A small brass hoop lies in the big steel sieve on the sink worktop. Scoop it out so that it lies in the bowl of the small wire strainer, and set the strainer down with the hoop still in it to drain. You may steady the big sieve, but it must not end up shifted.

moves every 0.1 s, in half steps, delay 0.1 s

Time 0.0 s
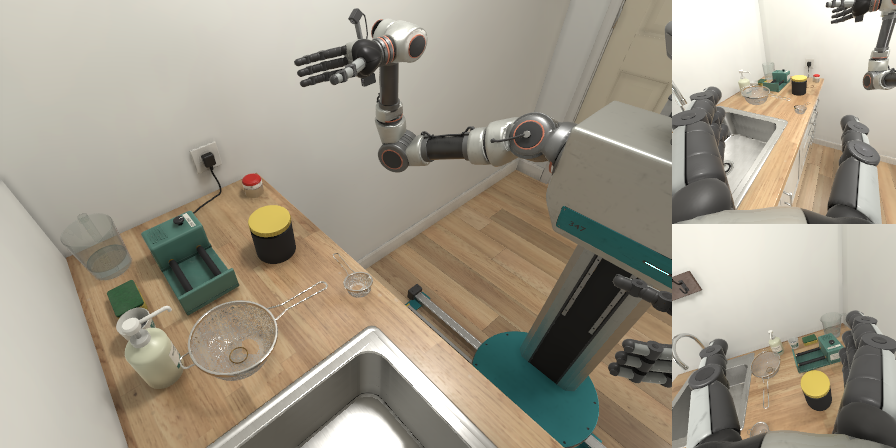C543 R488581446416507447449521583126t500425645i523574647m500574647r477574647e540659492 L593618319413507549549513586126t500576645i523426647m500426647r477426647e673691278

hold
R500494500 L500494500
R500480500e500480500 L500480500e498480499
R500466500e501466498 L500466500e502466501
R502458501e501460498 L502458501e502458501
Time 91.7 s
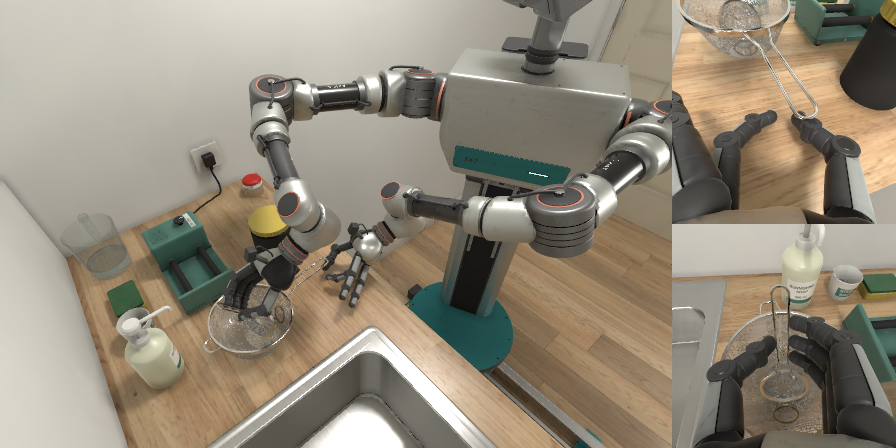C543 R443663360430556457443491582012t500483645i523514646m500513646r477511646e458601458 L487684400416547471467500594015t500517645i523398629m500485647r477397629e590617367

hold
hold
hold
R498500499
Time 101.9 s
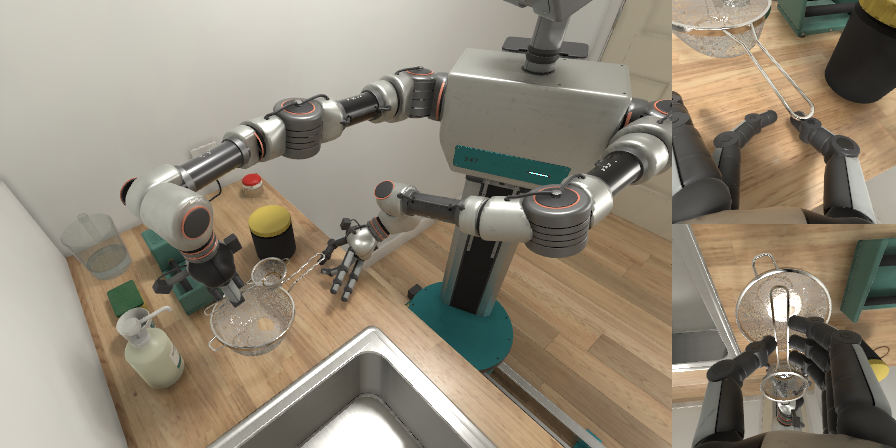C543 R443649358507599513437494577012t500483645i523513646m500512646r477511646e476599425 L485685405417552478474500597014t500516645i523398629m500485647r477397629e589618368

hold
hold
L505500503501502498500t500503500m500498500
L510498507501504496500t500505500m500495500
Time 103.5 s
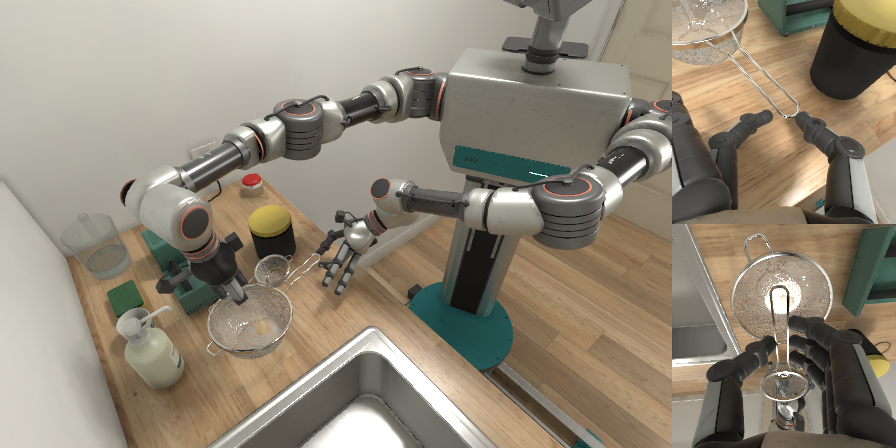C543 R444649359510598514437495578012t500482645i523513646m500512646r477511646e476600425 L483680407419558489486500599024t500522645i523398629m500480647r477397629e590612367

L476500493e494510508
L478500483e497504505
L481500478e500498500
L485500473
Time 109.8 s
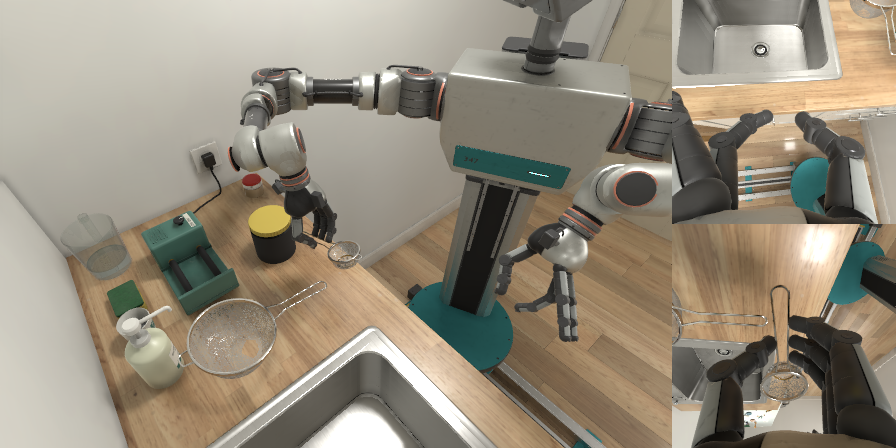C543 R483655401520597488564496576012t500483645i523513646m500512646r477511646e454607489 L572645349442574467450500587024t500522645i523398629m500480647r477397629e681583337

R539528528498534499500
R537538527497534498500
R534552525497532498500
R525570520499522497500
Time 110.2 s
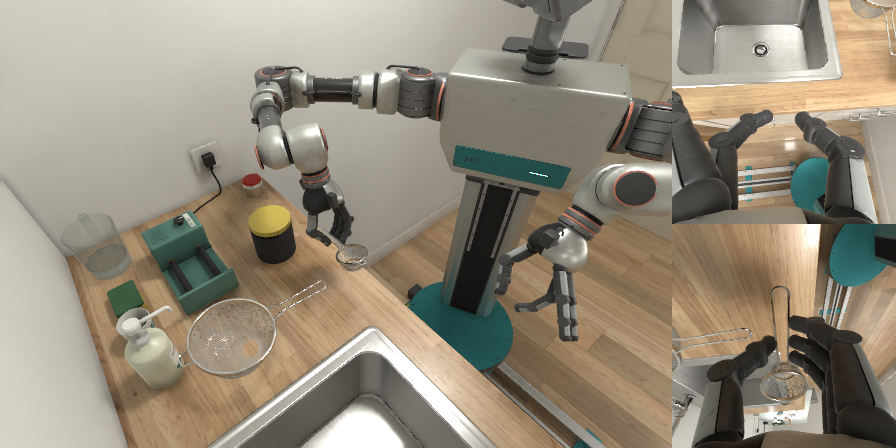C543 R491662407516597481582497557012t500483645i523513646m500512646r477511646e455609496 L572645349442574467450500587024t500522645i523398629m500480647r477397629e681582337

R518582512501512498500
R510576507e498512499
R505562503e499510497
R502546501e498508499
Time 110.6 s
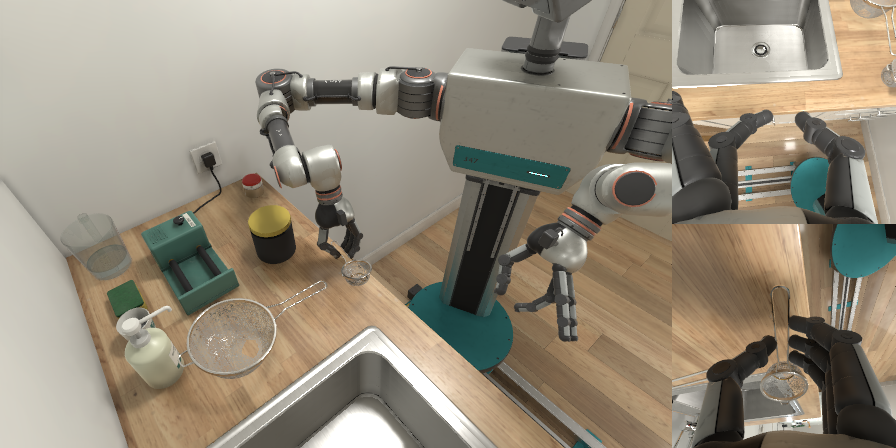C543 R496679410515597479588496547012t500483645i523513646m500512646r477511646e455612498 L572645349442574467450500587024t500522645i523398629m500480647r477397629e681582337

R499534502
R499524502
R500518500t500526487i500487495m500485493r500485493
R500512500t500522490i500490496m500487494r500487494
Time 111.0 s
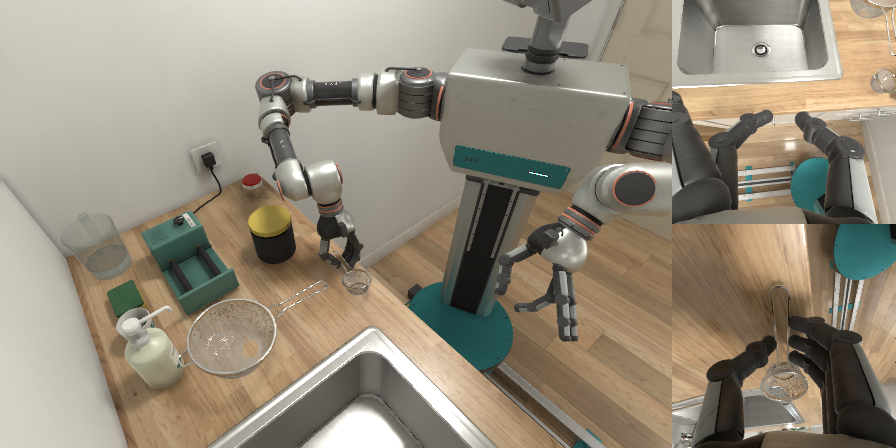C543 R496687410515597479588496547012t500483645i523513646m500512646r477511646e455614497 L572645349442574467450500587024t500522645i523398629m500480647r477397629e681582337

R500508500
hold
hold
Rt500518492i500491497m500490496r500489496
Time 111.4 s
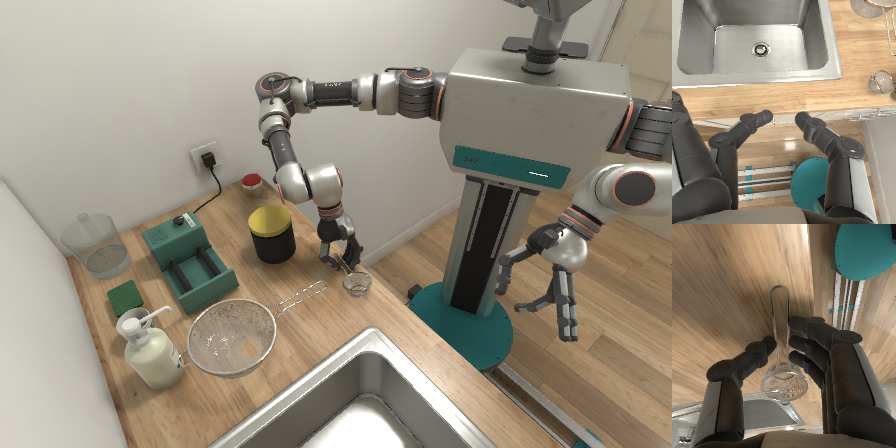C543 R496689410515597479588496547012t500483645i523514646m500512646r477511646e455615497 L572645349442574467450500587024t500522645i523398629m500480647r477397629e681582337

R500502500t500506498i500497499m500496499r500496499
Rt500499500i500501500m500501500r500501500
Rt500499500m500501500r500501500
Rt500499500i500503500m500502500r500502500
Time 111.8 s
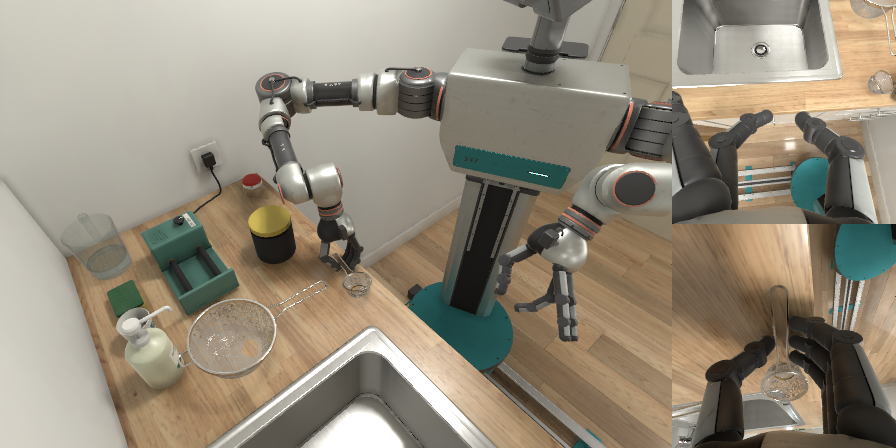C543 R496689410515597479588496547016t500480645i523514646m500514646r477513646e455615497 L572645349442574467450500587024t500522645i523398629m500480647r477397629e681582337

Rt500498500m500503500r500502500
Rt500495500i500507501m500507500r500508500
Rt500489499i500514501m500511500r500513500
Rt500491500i500516501m500510501
Rt500495500i500516501
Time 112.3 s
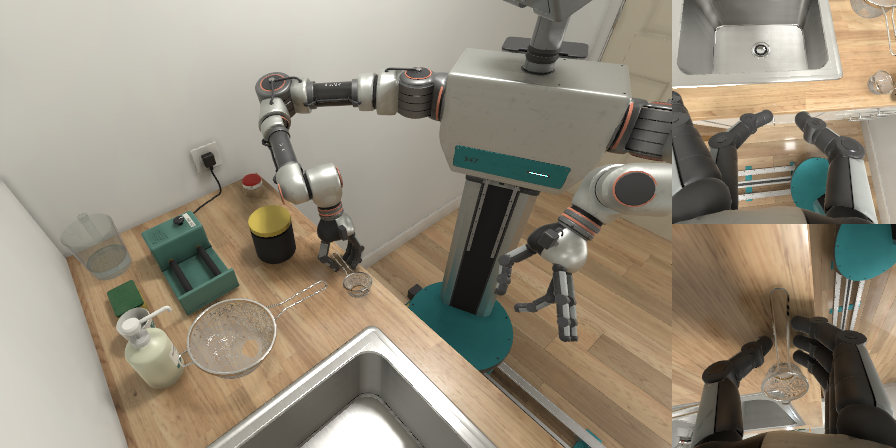C543 R496689410515597479588496547025t500476645i523518645m500519646r477519647e455615497 L572645349442574467450500587024t500522645i523398629m500480647r477397629e681582337

Ri500512501
Rm500502500
hold
Ri500503501
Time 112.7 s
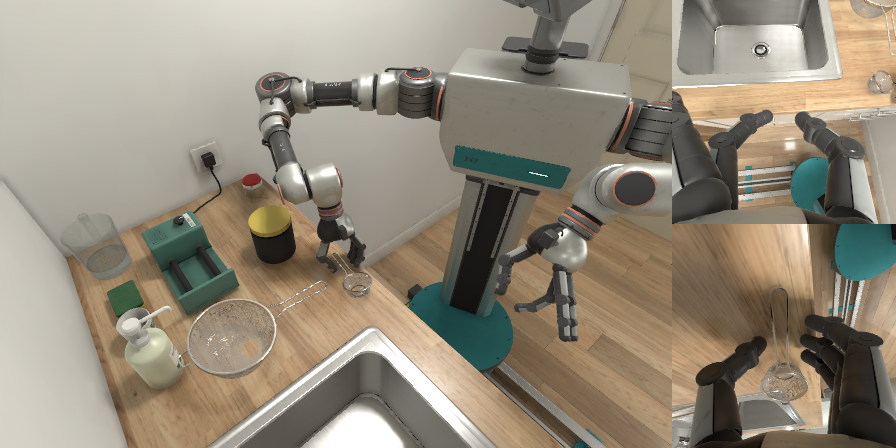C543 R496689410515597479588496547037t500471645i523531646m500526647r477526647e455615497 L572645349442574467450500587024t500522645i523398629m500480647r477397629e681582337

Ri500501501
Ri500500501
Ri500499501
Ri500499501
Ri500498501
Ri500497501
Ri500497501
Ri500496500
Ri500496500
Ri500495499
hold
R499502497t500497500i500497499m500503500r500503500
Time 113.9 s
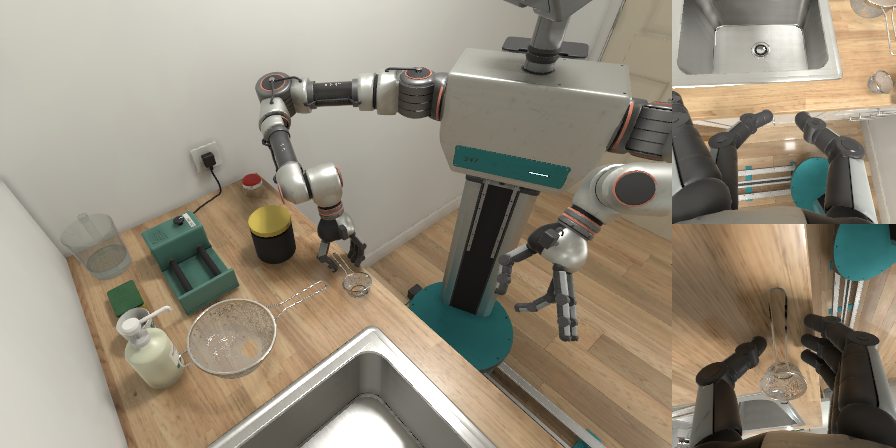C543 R496689410515597480588496547038t500471645i523529647m500527647r477527647e455615496 L572645349442574467450500587024t500522645i523398629m500480647r477397629e681582337

R500488500t500492500i500505500m500509500r500509500
R500470500t500489500i500510500m500511500r500511500
R503452502
R507436504498500503500
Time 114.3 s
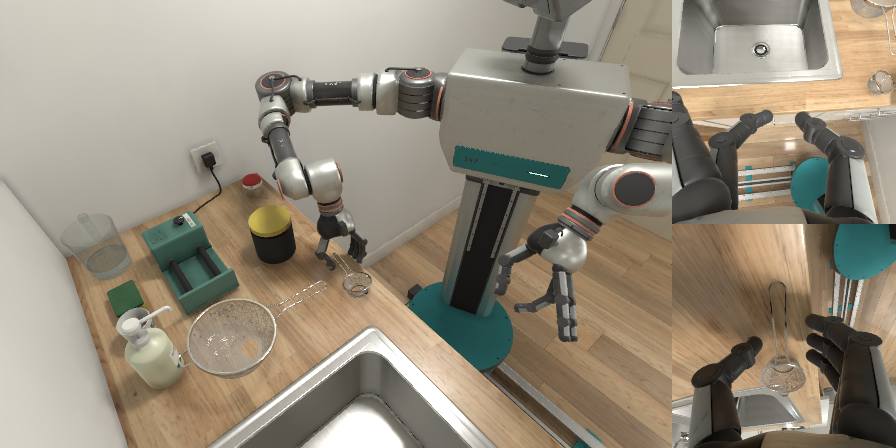C543 R496684410515597479588496547053t500464645i523533647m500535647r477535647e455614497 L572645349442574467450500587024t500522645i523398629m500480647r477397629e681582337

R514426507491500510500
R521422512485500519500
R523424516482500524500
R525428517480500525500
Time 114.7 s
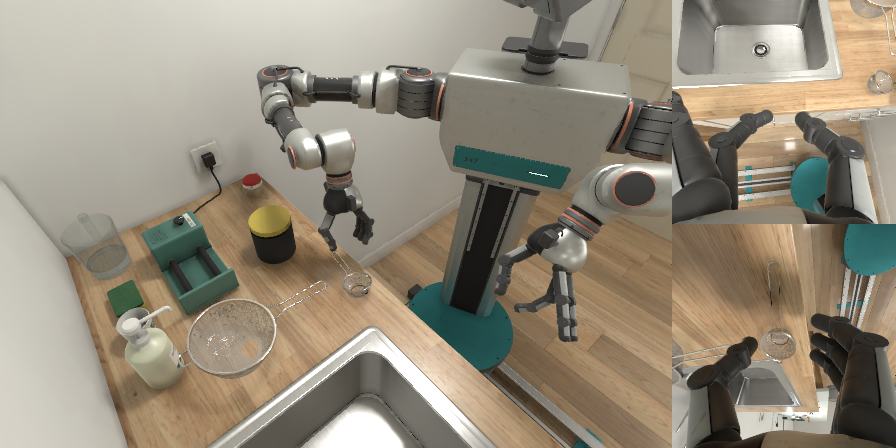C543 R499668412505596471588510547060t500461645i523537647m500538647r477538647e455610501 L572645349442574467450500587024t500522645i523398629m500480647r477397629e681582337

R528436516484500523500
R524446514489500517500
R514468507493500510500e500480493
hold
